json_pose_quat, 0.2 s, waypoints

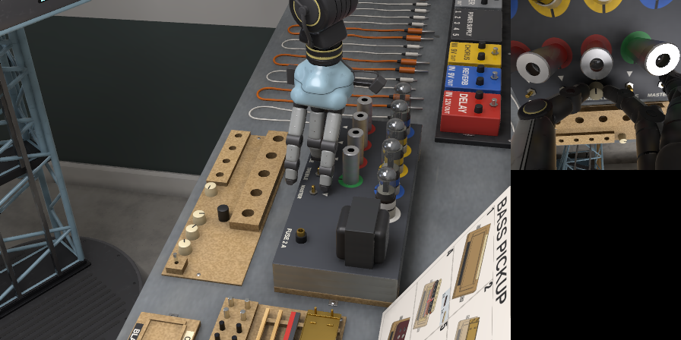R 723 329 76, 0 -1 -100, 44 -90 0, 16, tips 0 -20 175, 30 95 176, 0 19 178, -30 96 176. Camera 1507 -495 867, -62 52 -59, 68 73 -7
{"arm": {"position": [0.723, 0.329, 0.076], "rotation": [0.002, 0.974, 0.224, -0.001], "gripper": 0.016, "thumb": [0.000, -0.020, 0.175], "index": [0.030, 0.095, 0.176], "middle": [0.000, 0.019, 0.178], "ring": [-0.030, 0.096, 0.176]}}

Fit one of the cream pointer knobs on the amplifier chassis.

{"arm": {"position": [0.722, 0.328, 0.083], "middle": [0.000, 0.019, 0.177], "ring": [-0.030, 0.095, 0.176]}}
